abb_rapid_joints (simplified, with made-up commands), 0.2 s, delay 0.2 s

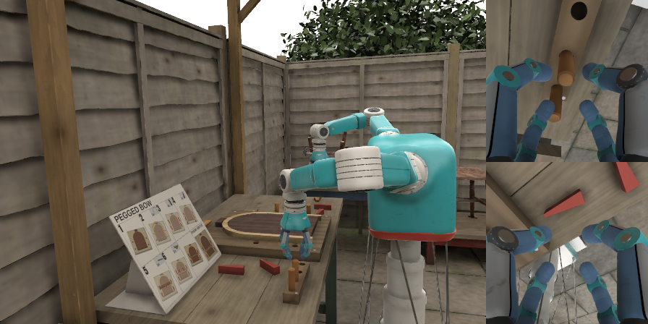R joints 97 102 -94 125 -76 79 28, 349 -408 189, 1 0 -100, -98 -19 -1, 41, tips 0 -27 123, 27 0 123, 0 27 123, -27 0 123. L joints 70 94 -75 134 -88 75 -63, 325 353 116, 0 0 -100, -49 -87 0, 42, tips 0 28 123, 27 0 123, 0 -27 123, -27 0 123. Torso joints 415. Base. Camera 124 1426 557, 31 -94 -15, -95 -31 -4
T_ROB_R: MoveAbsJ [97.2,101.8,-94.0,124.6,-75.7,79.2,28.4], v10, fine, tool0;
T_ROB_R: g_MoveTo 41.0;
T_ROB_R: Set_thumb [0.0,-27.4,123.3];
T_ROB_R: Set_index [27.2,0.0,122.8];
T_ROB_R: Set_middle [0.0,27.0,123.2];
T_ROB_R: Set_ring [-26.9,0.0,122.8];
T_ROB_L: MoveAbsJ [70.4,93.6,-74.6,134.2,-88.0,74.7,-63.1], v10, fine, tool0;
T_ROB_L: g_MoveTo 41.5;
T_ROB_L: Set_thumb [0.0,27.8,123.3];
T_ROB_L: Set_index [27.1,0.0,122.9];
T_ROB_L: Set_middle [0.0,-27.1,122.9];
T_ROB_L: Set_ring [-27.1,0.0,122.9];
Set_torso [415.2];
Set_base [0.0,0.0,0.0];

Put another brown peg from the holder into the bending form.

T_ROB_R: Set_thumb [0.0,-27.2,122.6];
T_ROB_R: Set_index [27.7,0.0,122.6];
T_ROB_R: Set_middle [0.0,27.6,123.0];
T_ROB_R: Set_ring [-27.4,0.0,122.6];
T_ROB_L: MoveAbsJ [67.9,92.2,-75.8,133.6,-91.4,72.8,-62.5], v80, fine, tool0;
T_ROB_L: g_MoveTo 41.9;
T_ROB_L: Set_thumb [0.0,28.0,123.3];
T_ROB_L: Set_index [27.6,0.0,122.9];
T_ROB_L: Set_middle [0.0,-27.6,122.9];
T_ROB_L: Set_ring [-27.6,0.0,122.9];
